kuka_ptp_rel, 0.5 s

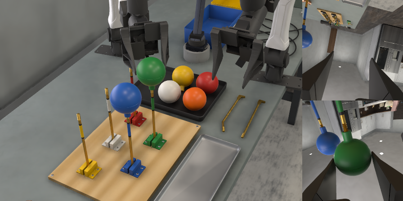R joints 38 10 110 -30 96 0, 506 25 258, 85 53 1, -53 85 0, 75. L joints 9 -6 102 18 91 1, 501 230 265, 90 -13 -40, 14 99 -1, 75. Camera 1339 392 842, -73 -32 -60, -37 93 -4

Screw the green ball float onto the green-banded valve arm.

R: PTP_REL {A1 -0.07, A2 7.89, A3 -9.79, A4 1.83, A5 1.66, A6 -0.16}
R: GRIP(74.8)
L: GRIP(74.7)
